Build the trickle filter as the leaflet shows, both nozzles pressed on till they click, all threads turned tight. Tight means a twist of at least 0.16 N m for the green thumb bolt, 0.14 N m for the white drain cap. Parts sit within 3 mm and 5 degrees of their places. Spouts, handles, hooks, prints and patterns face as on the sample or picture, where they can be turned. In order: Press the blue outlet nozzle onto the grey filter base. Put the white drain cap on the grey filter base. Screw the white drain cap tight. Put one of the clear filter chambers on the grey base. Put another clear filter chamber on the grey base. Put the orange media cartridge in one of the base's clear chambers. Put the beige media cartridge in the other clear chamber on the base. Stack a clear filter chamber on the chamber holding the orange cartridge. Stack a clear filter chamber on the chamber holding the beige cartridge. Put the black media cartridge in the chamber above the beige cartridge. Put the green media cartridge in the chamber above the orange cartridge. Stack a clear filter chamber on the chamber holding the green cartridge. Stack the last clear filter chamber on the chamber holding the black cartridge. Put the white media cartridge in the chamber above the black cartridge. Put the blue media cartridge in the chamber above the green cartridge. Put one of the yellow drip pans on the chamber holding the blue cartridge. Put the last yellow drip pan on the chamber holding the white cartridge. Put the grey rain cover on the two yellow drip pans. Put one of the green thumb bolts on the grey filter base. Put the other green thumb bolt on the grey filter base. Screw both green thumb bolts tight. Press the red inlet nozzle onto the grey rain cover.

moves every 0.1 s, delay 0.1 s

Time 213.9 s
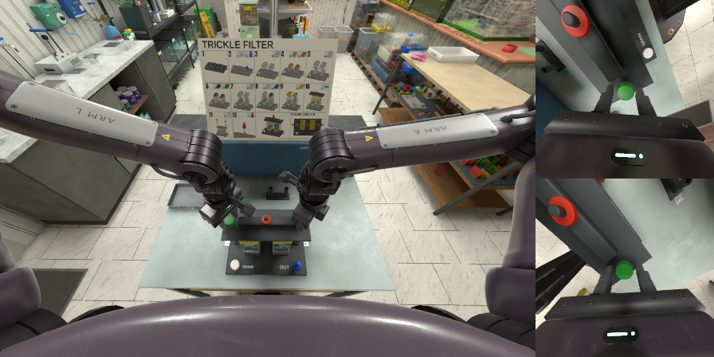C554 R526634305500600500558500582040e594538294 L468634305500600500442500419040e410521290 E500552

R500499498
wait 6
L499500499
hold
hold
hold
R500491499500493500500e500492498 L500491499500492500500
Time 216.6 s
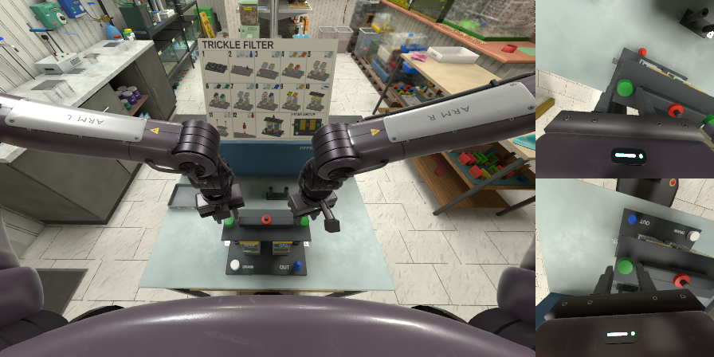C554 R526630305500600500413500450040e588522290 L468629305500600500587500550040e402532290 E500552

R500499499501447500500 L500500499500447500500
R500500499501447500500e494491497 L500499499500447500500e501503502
R500500499500447500500 L500499499500447500500e505495500
R501499499500447500500e497497499 L500499498500447500500
R501499499500447500500e504507502 L500499498500447500500e501503502
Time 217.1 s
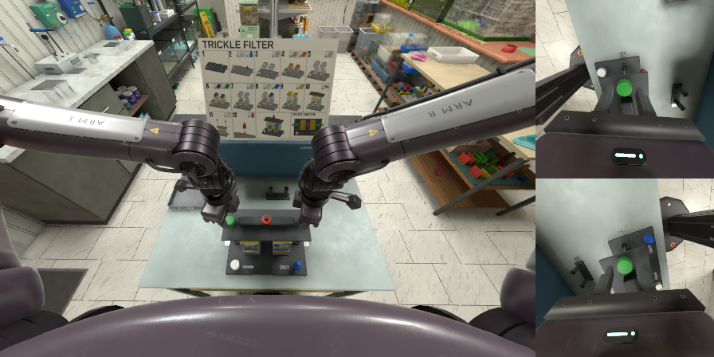C554 R526629305500600500496500400040e586517289 L468629305500600500504500600040e402533291 E500552

R500501498500449500500 L501501499500449501500
R500508499500461500500 L501509500500462500500
R500515499500476500500 L500515499500476500500
R500511499500489500500 L499511499500488500500
R500503499
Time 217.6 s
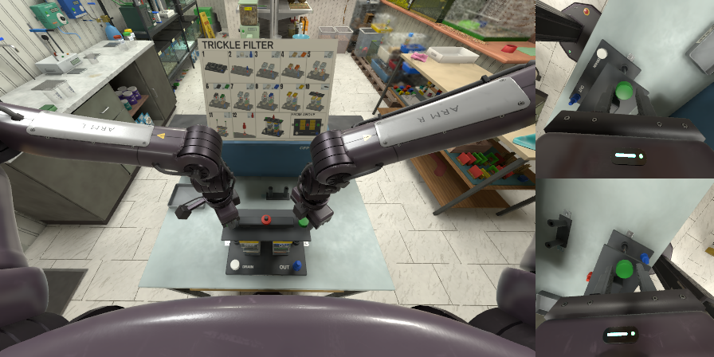C554 R526634305500600500555500417040e585520291 L468634305500600500445500583040e402537292 E500552

hold
R500499498500500500460 L501499498501500500460
hold
L500499499
hold
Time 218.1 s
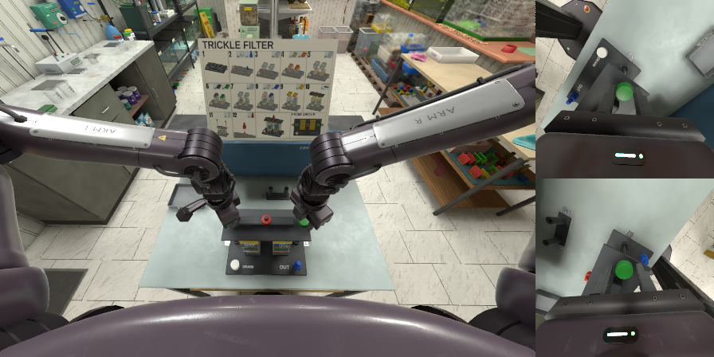C554 R526634305500600500555500417038e584520292 L468634305500600500444500583030e402538292 E500552

hold
hold
R500499499500504500500 L499499499500504500500
R500499499500522500500 L499499499500522500500e503495500
R500499499500541500500 L499499499500542500500
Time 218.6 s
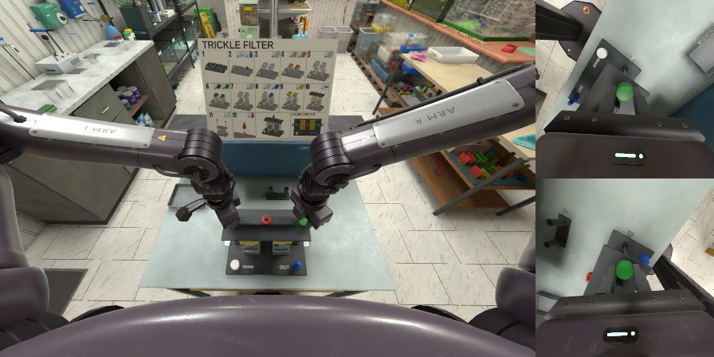C554 R526634305500600500543500410030e585521292 L469634305500600500457500590029e402537292 E500552

R500499499500550500500 L499499499500551500500
R500499499500552500500 L499499499500552501500e505491500
R500499499500552500500 L499499499500552501500
R500499499500552500500e504509502 L499499499500552500500
R500499499500552500500 L499499499500552500500
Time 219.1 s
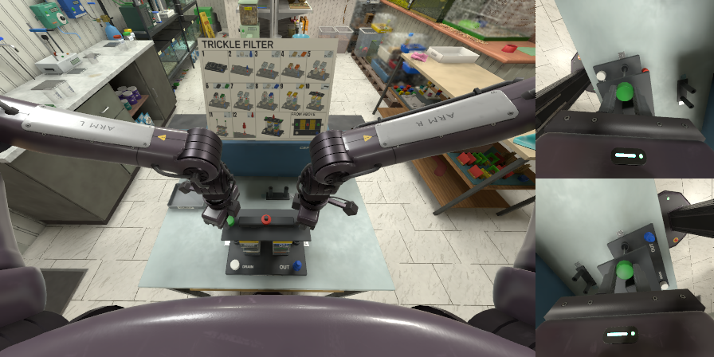C554 R526634305500600500449500414030e588526293 L468634305500600500551500586029e403532291 E500552

R500499499500551500500 L499499499500552501500e507490501
R500499499500551500500 L499499499500552501500
R500499499500552500500e504508501 L499499499500551501500e507490500
R500499499500552500500 L499499499500551501500
R500499498500552500500 L499499499500552501500
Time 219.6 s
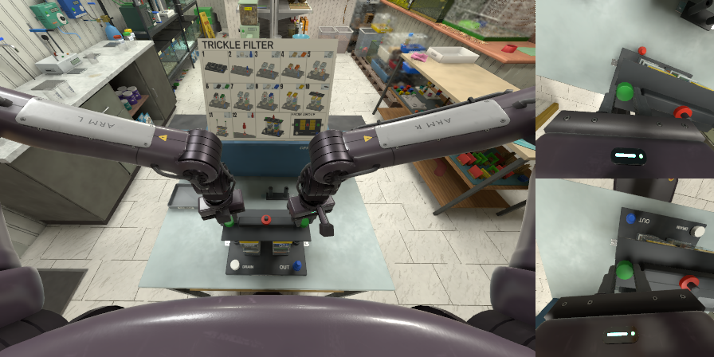C554 R526634305500600500400500495030e591531294 L469634305500600500600500505029e406528291 E500552

R500499499500551501500e504508501 L499499499500552501500e507490500
R500499499500552501500 L499499499500552501500
R500499499500552501500 L499499499500552501500e508489499
R500499499500552501500e502508500 L499499499500552501500
R500499499500552501500 L499499499500551501500
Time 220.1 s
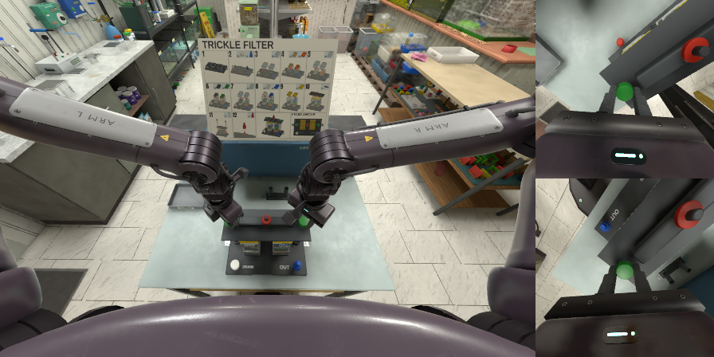C554 R526634305500600500441500580030e593536294 L469634305500600500559500419029e409522290 E500552

R500499499500552500500 L499499499500551500500e501501501
R500499499500551500500 L499499499500552500500
R500499499500551500500e499496500 L499499499500552500500e502499500
R500499499500552500500e497493500 L499499499500552501500e499503501
R500499499500548500510 L499499499500548500511
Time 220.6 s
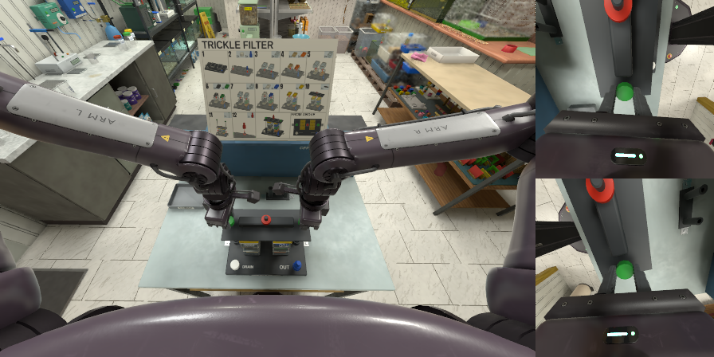C554 R526634305500600500535500594030e593537294 L469634305500600500465500406029e409522290 E500552

R500499499500530500500 L499499499500529500500
L499499500500510501500
hold
L499499499500500500500
hold
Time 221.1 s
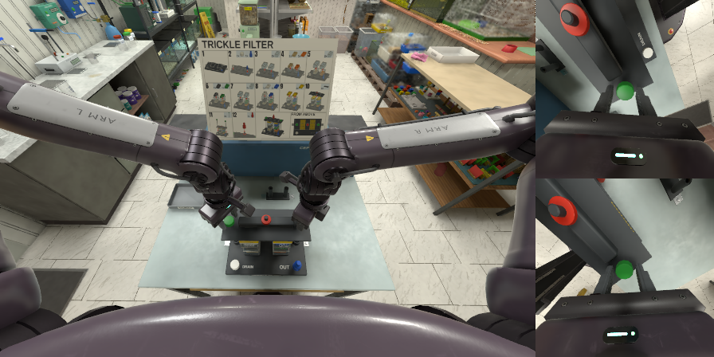C554 R526634305500600500558500582040e594538294 L468634305500600500442500419040e409522290 E500552

R500498498500499500500 L500498498500498500500
R500491498500492500500 L500491499500492500500
R500484499500482500500 L500485499500483500500
R500488498500467500500e499488497 L501488498501467500500
R500496498500454500500e496490499 L500495498501454500500
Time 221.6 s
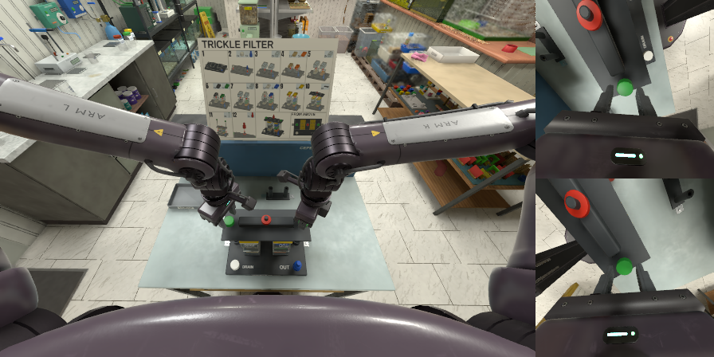C554 R526630305500600500532500595040e594534293 L468630305500600500467500405040e407521289 E500552

R499500499500448500500e496492500 L500499499500448500500
R500500500500447500500 L500500500500447500500
R500500499501447500500 L500500500500447500500
R500499499501447500500e496491499 L500500498500447500500e497508502
R500499498500447500500 L500499498501447500500
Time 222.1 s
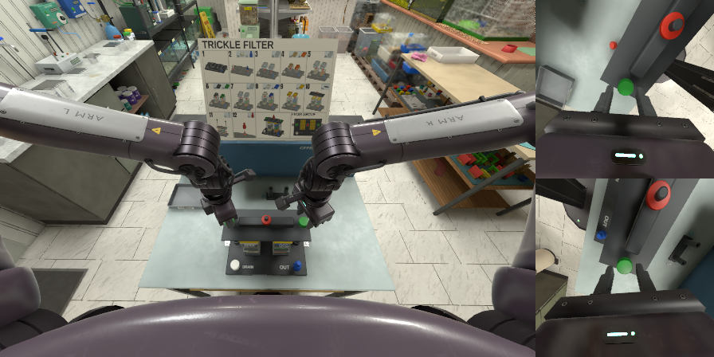C554 R526630305500600500437500578040e592530292 L468630305500600500562500422040e405526289 E500552

R500499498500447500500 L500499498501447500500
R500499499500447500500e496492499 L500500499500447500500
R500499500501447500500 L500500499500447500500
R500500499501447500500 L500499499500447500500e500506502
R500500498500447500500 L500499499500447500500
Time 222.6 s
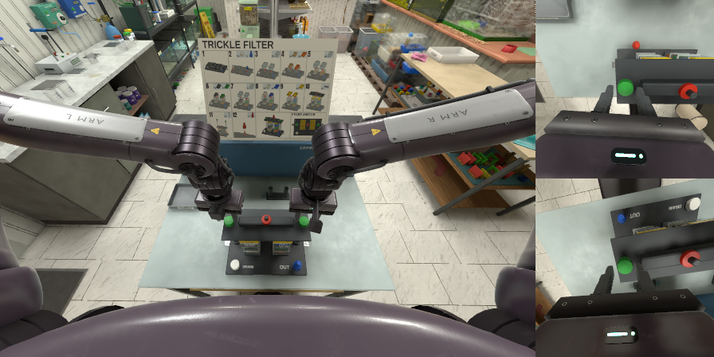C554 R526630305500600500401500488040e591526291 L468630305500600500599500511040e403531290 E500552

R500499499500447500500e494490498 L500499499500447501500
R500499499500447500500 L500500498500447501500
R500499498500447500500 L501500498501447500500e499506502
R500499499500447500500 L500499499501447500500e501498500
R500500499501447500500 L500499499500447500500e504495500
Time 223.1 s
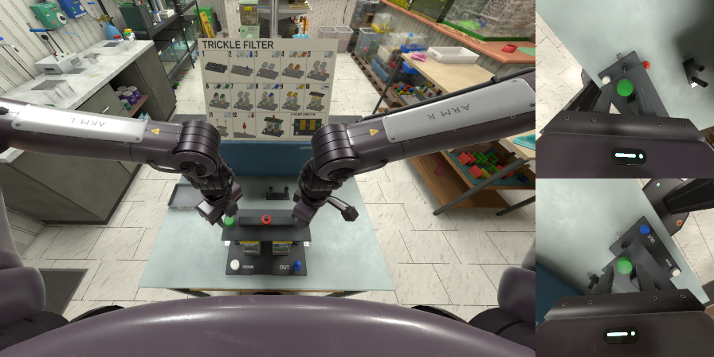C554 R526630305500600500458500409040e588520290 L468630305500600500543500590040e402533291 E500552

R501500499501447500500 L500499499500447500500
R500499499500447500500 L500499499501447500500e499505501
R500501498500450500500e500502501 L500501499500449500500e502500501
R500508499500462500500 L500509498500462500500e506499503
R501514499500475500500 L501515499500476500500e506504505
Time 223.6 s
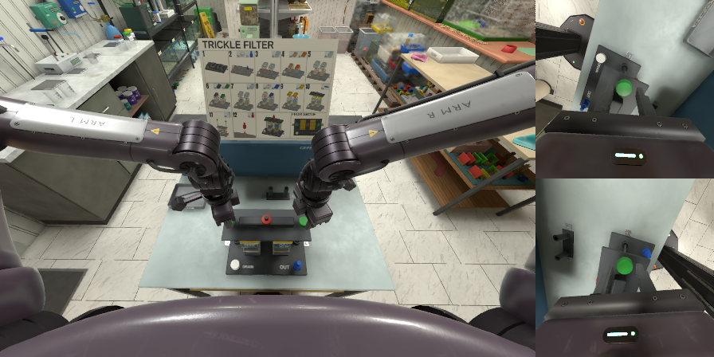C554 R526631305500600500546500411040e586519291 L468631306500600500454500589040e403533291 E500552

R500511499500488500500 L501511499500488500500
hold
hold
R500499498500500500460 L500499498500500500460
hold
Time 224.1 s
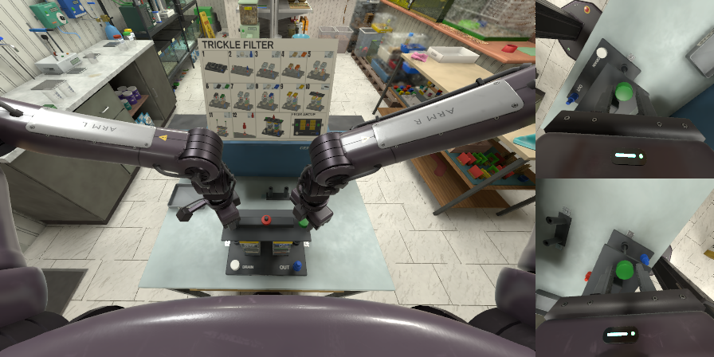C554 R526634305500600500556500417040e585520292 L468634305500600500445500583040e403534292 E500552

L500499499
hold
R501499499
hold
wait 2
R501499499500522500500 L500499500500522500500
